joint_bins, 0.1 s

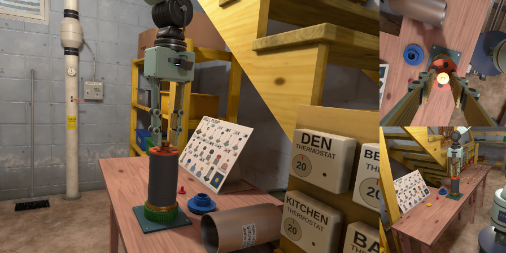R joints 74 10 124 0 47 96, 176 -506 247, 0 0 -100, -18 98 0, 39. Torso joints 15. Camera -472 -287 386, 90 -41 -15, -40 -91 7

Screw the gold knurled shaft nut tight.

128 128 128 128 128 97 56 128
